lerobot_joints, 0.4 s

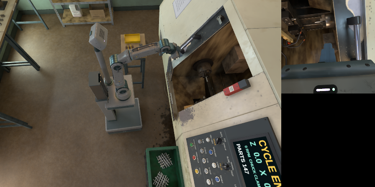R joints -7 -6 -5 82 5 59 2, 547 33 546, 70 11 -70, -4 99 12, 0. Torso joints 511. Base. Camera 128 -704 1545, 7 41 -91, 99 -13 1
{"j1.pos": -6.6, "j2.pos": -5.7, "j3.pos": -4.6, "j4.pos": 81.9, "j5.pos": 5.5, "j6.pos": 58.9, "j7.pos": 1.6, "grip.pos": 0, "t1.pos": 511.0, "forward.pos": 0.0, "left.pos": 0.0, "turn_left.pos": 0.0}

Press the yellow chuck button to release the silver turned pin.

{"j1.pos": 0.7, "j2.pos": -2.7, "j3.pos": -18.8, "j4.pos": 77.5, "j5.pos": 26.0, "j6.pos": 69.1, "j7.pos": -21.9, "grip.pos": 0, "t1.pos": 511.0, "forward.pos": 0.0, "left.pos": 0.0, "turn_left.pos": 0.0}
